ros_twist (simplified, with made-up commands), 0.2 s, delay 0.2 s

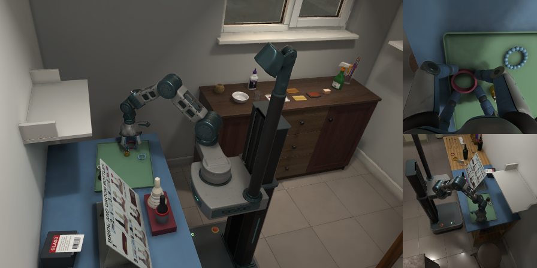R 401 -437 23, 0 0 -100, 78 63 0, 53, tips 0 -46 157, 27 0 158, 0 26 158, -44 0 158. Base. Camera 542 1027 1211, -28 -75 -60, -95 29 8

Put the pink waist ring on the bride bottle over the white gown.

twist: {linear: {x: 0.000, y: 0.000, z: 0.000}, angular: {x: 0.00, y: 0.00, z: 0.00}}
gripper: {position: 0.035}
thumb: {thumb_x: 0.000, thumb_y: 0.017, thumb_z: -0.005}
index: {index_x: -0.024, index_y: 0.000, index_z: -0.010}
middle: {middle_x: 0.000, middle_y: -0.021, middle_z: -0.012}
ring: {ring_x: 0.031, ring_y: 0.000, ring_z: -0.010}
cmd_vel: {linear: {x: 0.000, y: 0.000}, angular: {z: 0.00}}
